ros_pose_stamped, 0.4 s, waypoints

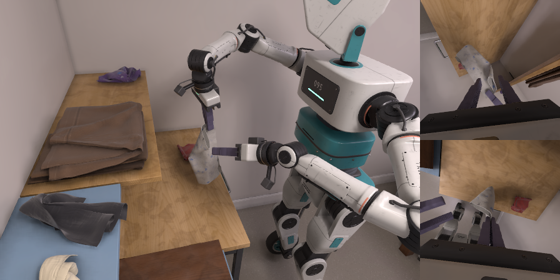R 500 -63 1081, -17 -18 -97, 24 -96 14, 3. L 481 63 1055, 51 -74 -43, 85 35 39, 50. Base. Camera 677 756 1575, -18 -81 -55, -98 20 3
right_pose: {position: {x: 0.4996, y: -0.0627, z: 1.0813}, orientation: {x: 0.985, y: 0.116, z: -0.094, w: 0.082}}
right_gripper: {position: 0.0029}
left_pose: {position: {x: 0.4808, y: 0.0629, z: 1.0551}, orientation: {x: 0.552, y: 0.642, z: -0.137, w: 0.514}}
left_gripper: {position: 0.0501}
base: {forward: 0.0000, left: 0.0000, turn_left: 0.000}

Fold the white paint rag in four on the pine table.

right_pose: {position: {x: 0.4986, y: -0.0626, z: 1.0815}, orientation: {x: 0.992, y: 0.034, z: -0.101, w: 0.073}}
right_gripper: {position: 0.0040}
left_pose: {position: {x: 0.4947, y: 0.0447, z: 1.0560}, orientation: {x: 0.548, y: 0.645, z: -0.129, w: 0.517}}
base: {forward: 0.0002, left: 0.0000, turn_left: 0.000}
